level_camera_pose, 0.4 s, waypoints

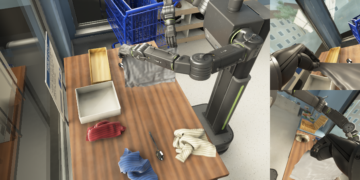R 209 792 1074, 21 93 -29, -18 -25 -95, 0, tips 12 34 104, 18 45 105, 3 45 105, -10 40 103, -23 42 92. L -84 792 1000, -24 89 38, 74 42 -53, 1, tips 12 -31 104, 18 -43 106, 4 -48 105, -10 -40 102, -24 -41 92. Base. Camera 1906, -2 74 68, 100 3 0
R552698519521593471482475405000t500500500i500500500m500500500r500500500l500500500 L479698500476589538574542447001t500500500i500500500m500500500r500500500l500500500 B500500500

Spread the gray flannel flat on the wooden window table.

Rt501501500i500499499m500499500 L479698500476589538574542447000t500499500i500501499
